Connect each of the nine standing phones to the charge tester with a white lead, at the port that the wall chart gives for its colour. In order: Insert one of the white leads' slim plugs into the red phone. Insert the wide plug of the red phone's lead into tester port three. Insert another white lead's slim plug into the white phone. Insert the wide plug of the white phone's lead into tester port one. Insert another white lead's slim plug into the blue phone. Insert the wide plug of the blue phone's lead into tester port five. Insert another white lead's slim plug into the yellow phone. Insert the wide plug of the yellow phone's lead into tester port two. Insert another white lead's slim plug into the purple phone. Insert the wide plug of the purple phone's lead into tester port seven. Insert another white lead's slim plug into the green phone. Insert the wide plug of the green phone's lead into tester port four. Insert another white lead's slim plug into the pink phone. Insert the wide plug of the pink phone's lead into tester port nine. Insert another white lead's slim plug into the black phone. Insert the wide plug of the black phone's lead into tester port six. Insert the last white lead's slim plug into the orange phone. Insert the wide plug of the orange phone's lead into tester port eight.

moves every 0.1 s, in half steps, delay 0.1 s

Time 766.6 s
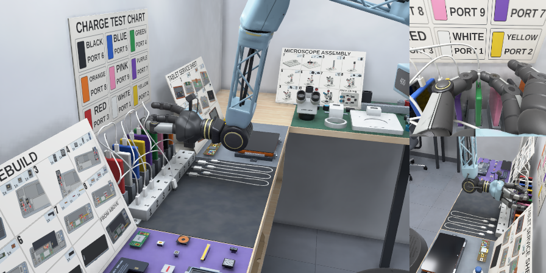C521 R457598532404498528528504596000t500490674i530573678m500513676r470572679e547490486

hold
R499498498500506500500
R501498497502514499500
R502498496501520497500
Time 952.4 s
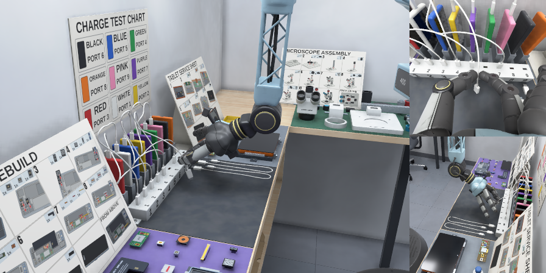C521 R487622517420556522527500596001t500488675i530624657m500512678r470624657e555469490

R501516518500488500500
R504516519500488500500
R503514510
R500512504
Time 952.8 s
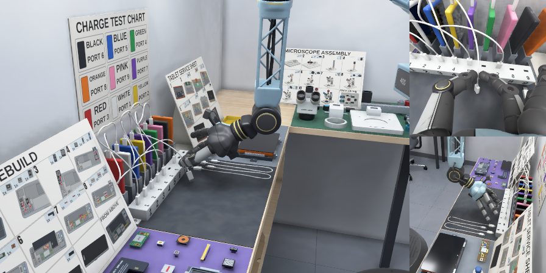C521 R487625521419556516519500598001t500488675i530624657m500512678r470624657e553472495

R488512502
R478512506
R475516509
R477518508
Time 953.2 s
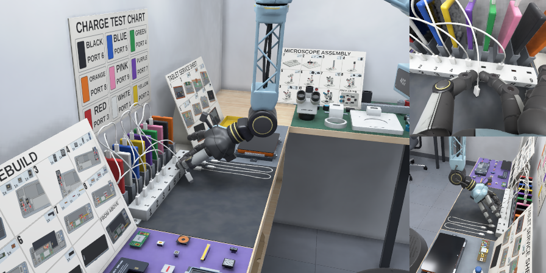C521 R484628521419556516519500598001t500488675i530624657m500512678r470624657e552475497

R486512503
R496504500
hold
hold
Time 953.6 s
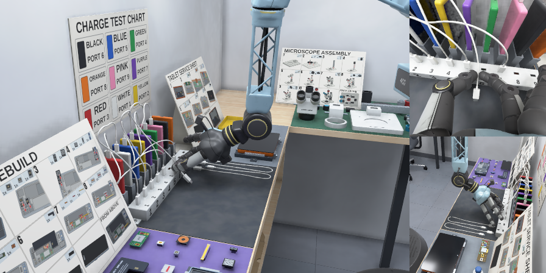C521 R482630522419556516519500598001t500488675i530624657m500512678r470624657e551477498

hold
Rt500496501m500502501
Rt500491501m500506501
Rt500486500m500511500
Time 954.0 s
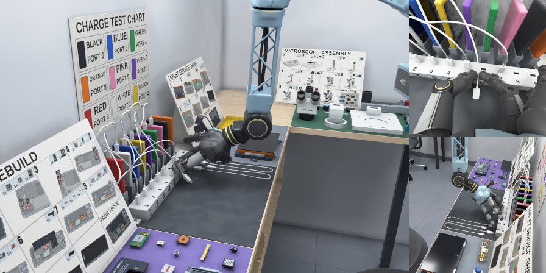C521 R482630522419556516519500598003t500486676i530624657m500512678r470624657e551477498

R503498501t500487500m500512500
R517492497t500492500m500508500e504492491
R533486493t500497500
R546484488500504500500m500501500
